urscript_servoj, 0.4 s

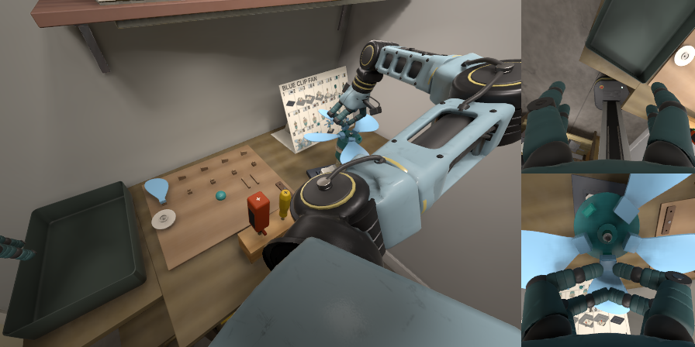R joints 61 131 -78 78 116 -74 -107, 135 -738 1031, 18 -8 -98, 60 80 4, 9, tips 19 -13 108, 19 13 108, -19 5 108, -19 -5 108. L joints 106 18 -92 76 -76 96 -31, 510 46 1078, 0 0 -100, 0 -100 0, 112, tips 19 66 131, 19 -66 131, -19 -66 131, -19 66 131. Torso joints 700. Base. Head -62 45. Camera 90 -75 1403, 33 -62 -71, -88 -47 0
servoj([1.0725, 2.2917, -1.3661, 1.3545, 2.0196, -1.2940, -1.8645]) # right
rq_move(234) # right
set_thumb([0.019, -0.013, 0.108]) # right
set_index([0.019, 0.013, 0.108]) # right
set_middle([-0.019, 0.005, 0.108]) # right
set_ring([-0.019, -0.005, 0.108]) # right
servoj([1.8436, 0.3089, -1.6078, 1.3317, -1.3285, 1.6766, -0.5399]) # left
rq_move(0) # left
set_thumb([0.019, 0.066, 0.131]) # left
set_index([0.019, -0.066, 0.131]) # left
set_middle([-0.019, -0.066, 0.131]) # left
set_ring([-0.019, 0.066, 0.131]) # left
set_torso([0.700])
set_base([0.000, 0.000, 0.0000])
set_head([-1.0814, 0.7842])

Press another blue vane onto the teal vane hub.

servoj([1.0858, 2.2854, -1.3990, 1.3625, 2.0143, -1.2659, -1.8634]) # right
rq_move(254) # right
set_thumb([0.019, -0.006, 0.103]) # right
set_index([0.019, 0.003, 0.101]) # right
set_middle([-0.019, -0.004, 0.100]) # right
set_ring([-0.019, 0.005, 0.100]) # right
